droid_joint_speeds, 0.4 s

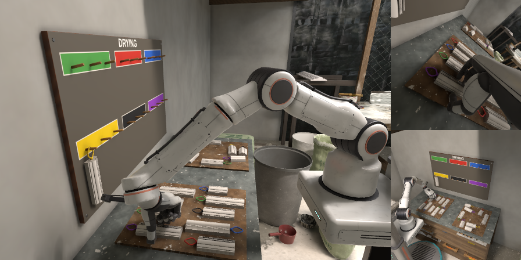R joints -20 57 73 -60 86 108, 686 93 795, -1 0 -100, -10 -99 0, 33, tips 22 29 160, 22 104 161, 9 62 105, -14 57 94, -30 56 84. Torso joints 534. Base. Camera 490 741 1382, 9 -94 -32, -100 -9 -1

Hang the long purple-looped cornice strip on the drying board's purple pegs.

[0.00, 0.02, -0.01, 0.00, 0.00, 0.00, 0.83, 0.005, 0.022, -0.013, 0.006, -0.021, -0.015, 0.000, 0.000, 0.000, 0.000, 0.000, 0.000, 0.000, 0.000, 0.000, 0.000, 0.000, 0.000, 0.000]
